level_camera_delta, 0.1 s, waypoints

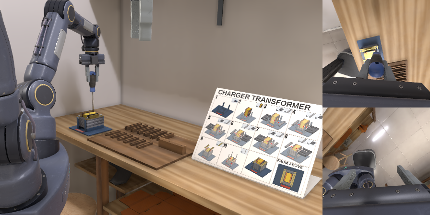R -40 12 615, 0 100 0, 20 0 -98, 110. L -325 253 1514, 1 100 -1, 87 0 50, 31. Base. Camera 493, 1 25 97, 100 -3 0

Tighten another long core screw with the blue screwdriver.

R500500500500500500500 L499502499500534500491 B500500500
